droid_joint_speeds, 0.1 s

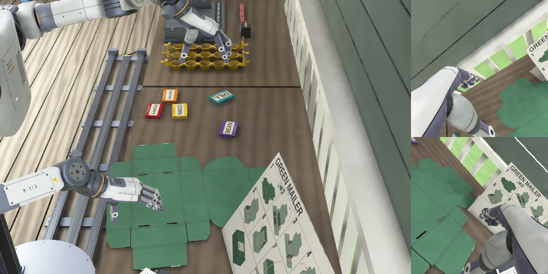R joints -9 86 -13 133 35 -38 50, 451 -308 161, 20 4 -98, 94 27 20, 96, tips 15 -12 123, 21 106 124, 4 106 125, -13 107 122, -28 104 102. L joints 100 2 -67 66 57 -97 56, 644 -51 451, 0 0 -100, -100 0 0, 96, tips 15 12 123, 21 -106 124, 4 -106 125, -13 -107 122, -28 -104 102. Torso joints 690. Base. Camera 594 -1327 1135, 3 80 -59, 100 -5 -1

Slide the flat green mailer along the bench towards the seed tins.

[-0.01, -0.26, 0.06, 0.05, 0.24, -0.27, -0.42, 0.00, 0.000, 0.000, 0.000, 0.000, 0.000, 0.000, 0.000, 0.000, 0.000, 0.000, 0.000, 0.000, 0.000, 0.000, 0.000, 0.00, 0.00, 0.00, 0.01, 0.00, 0.00, 0.01, 0.00, 0.000, 0.000, 0.000, 0.000, 0.000, 0.000, 0.000, 0.000, 0.000, 0.000, 0.000, 0.000, 0.000, 0.000, 0.000, 0.001, 0.000, 0.000, 0.00]
